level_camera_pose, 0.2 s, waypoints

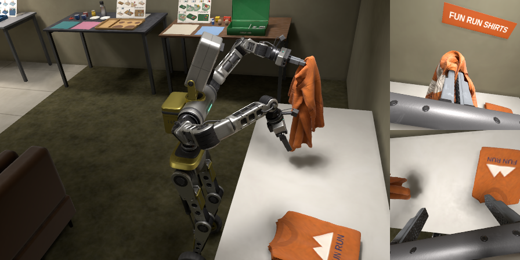R 319 911 1192, 42 91 3, -6 6 -100, 110. L 456 716 1526, 90 24 -37, -38 -1 -92, 5. Base. Camera 2133, -5 57 82, 100 9 0
R580728548542591503494506400110 L614679632590524463462499408005 B500500500

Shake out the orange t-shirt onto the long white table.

R573725555554582518518509402110 L614683632589524462462499408000
